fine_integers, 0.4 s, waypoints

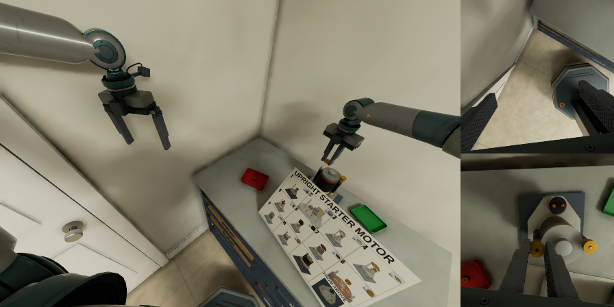R 731 -319 1095, 0 0 -100, -74 -67 0, 23. L 469 371 1290, 0 0 -100, 0 -100 0, 128. Base. Camera 138 18 1608, 72 16 -68, 21 -98 0
73120,-31925,109517,28735,-12665,51,2264,46894,37113,128977,31402,5,-24,12800,0,0,0

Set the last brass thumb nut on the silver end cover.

72296,-31136,108052,28758,-12674,18,29,46893,37113,128976,31403,5,-8,12800,-4,-2,2
